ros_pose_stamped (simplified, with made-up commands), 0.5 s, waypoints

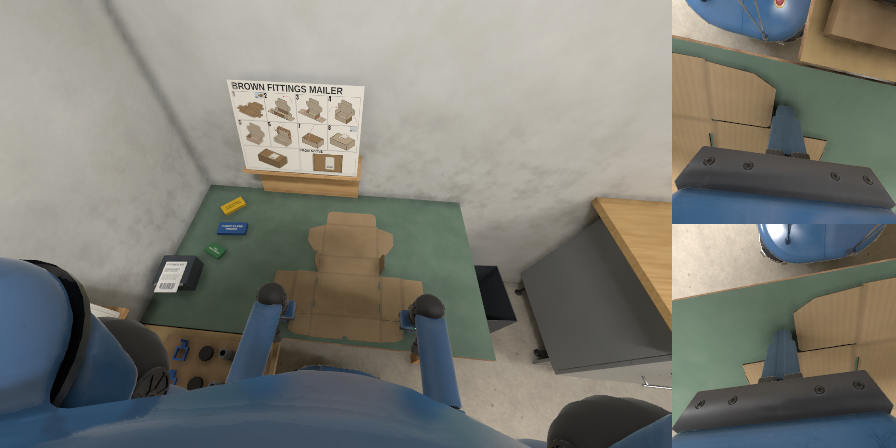R 335 -203 15, 0 0 -100, -6 100 0, 0. L 311 218 14, 0 0 -100, -6 100 0, 0. Base. Head 8 55. Camera 102 10 915, 57 8 -82, 14 -99 0
right_pose: {position: {x: 0.3346, y: -0.2029, z: 0.0150}, orientation: {x: 0.030, y: -1.000, z: -0.002, w: 0.001}}
right_gripper: {position: 0.0000}
left_pose: {position: {x: 0.3109, y: 0.2180, z: 0.0138}, orientation: {x: -0.029, y: 1.000, z: 0.002, w: 0.002}}
left_gripper: {position: 0.0000}
base: {forward: 0.0000, left: 0.0000, turn_left: 0.000}
head: {pan: 0.141, tilt: 0.960}

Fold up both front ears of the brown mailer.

right_pose: {position: {x: 0.3346, y: -0.1949, z: 0.0118}, orientation: {x: 0.030, y: -1.000, z: -0.001, w: 0.000}}
right_gripper: {position: 0.0002}
left_pose: {position: {x: 0.3109, y: 0.2101, z: 0.0108}, orientation: {x: -0.029, y: 1.000, z: 0.002, w: 0.002}}
base: {forward: 0.0000, left: -0.0001, turn_left: 0.000}
head: {pan: 0.139, tilt: 0.960}
